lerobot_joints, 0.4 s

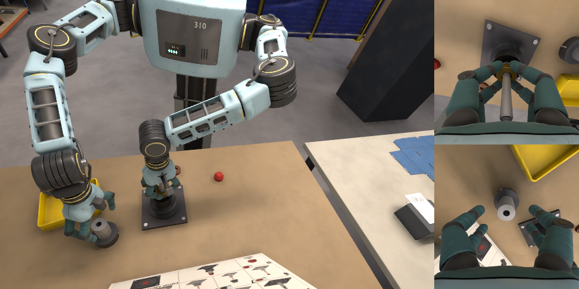R joints 89 14 -113 49 -75 71 38, 604 -135 965, 0 1 -100, -100 9 0, 70, tips 19 -43 131, 19 43 131, -19 43 131, -19 -43 131. L joints 92 9 -113 78 -82 68 13, 483 1 958, 0 0 -100, 58 -81 0, 8, tips 19 12 129, 19 -13 130, -19 -12 130, -19 12 130. Torso joints 802. Base. Camera 814 144 1544, -69 0 -73, -12 99 11
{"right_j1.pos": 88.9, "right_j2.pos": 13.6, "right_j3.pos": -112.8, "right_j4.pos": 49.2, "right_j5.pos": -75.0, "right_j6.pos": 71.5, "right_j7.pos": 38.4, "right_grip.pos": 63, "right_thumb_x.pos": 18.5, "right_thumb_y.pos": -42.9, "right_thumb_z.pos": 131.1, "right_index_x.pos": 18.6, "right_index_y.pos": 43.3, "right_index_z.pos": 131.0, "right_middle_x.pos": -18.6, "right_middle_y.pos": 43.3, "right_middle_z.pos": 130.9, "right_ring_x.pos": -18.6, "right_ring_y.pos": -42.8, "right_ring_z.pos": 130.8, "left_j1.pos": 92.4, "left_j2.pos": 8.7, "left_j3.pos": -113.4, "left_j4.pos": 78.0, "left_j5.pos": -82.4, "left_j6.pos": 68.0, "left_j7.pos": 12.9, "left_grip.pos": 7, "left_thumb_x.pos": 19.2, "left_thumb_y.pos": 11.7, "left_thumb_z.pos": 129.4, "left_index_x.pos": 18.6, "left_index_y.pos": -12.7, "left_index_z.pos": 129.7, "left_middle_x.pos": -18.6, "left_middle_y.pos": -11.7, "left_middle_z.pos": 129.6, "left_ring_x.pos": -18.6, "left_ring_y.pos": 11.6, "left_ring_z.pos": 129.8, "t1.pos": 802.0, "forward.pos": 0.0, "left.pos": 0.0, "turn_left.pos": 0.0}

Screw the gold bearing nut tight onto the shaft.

{"right_j1.pos": 88.8, "right_j2.pos": 13.5, "right_j3.pos": -112.8, "right_j4.pos": 49.1, "right_j5.pos": -75.0, "right_j6.pos": 71.5, "right_j7.pos": 38.3, "right_grip.pos": 62, "right_thumb_x.pos": 18.4, "right_thumb_y.pos": -43.2, "right_thumb_z.pos": 131.2, "right_index_x.pos": 18.6, "right_index_y.pos": 43.2, "right_index_z.pos": 131.0, "right_middle_x.pos": -18.6, "right_middle_y.pos": 43.9, "right_middle_z.pos": 130.8, "right_ring_x.pos": -18.6, "right_ring_y.pos": -42.5, "right_ring_z.pos": 130.8, "left_j1.pos": 90.7, "left_j2.pos": 9.2, "left_j3.pos": -111.1, "left_j4.pos": 77.8, "left_j5.pos": -84.6, "left_j6.pos": 69.8, "left_j7.pos": -45.8, "left_grip.pos": 0, "left_thumb_x.pos": 18.3, "left_thumb_y.pos": 4.8, "left_thumb_z.pos": 126.3, "left_index_x.pos": 18.6, "left_index_y.pos": 0.6, "left_index_z.pos": 123.6, "left_middle_x.pos": -18.6, "left_middle_y.pos": 0.9, "left_middle_z.pos": 123.5, "left_ring_x.pos": -18.6, "left_ring_y.pos": -2.2, "left_ring_z.pos": 122.9, "t1.pos": 802.1, "forward.pos": 0.1, "left.pos": 0.0, "turn_left.pos": 0.0}
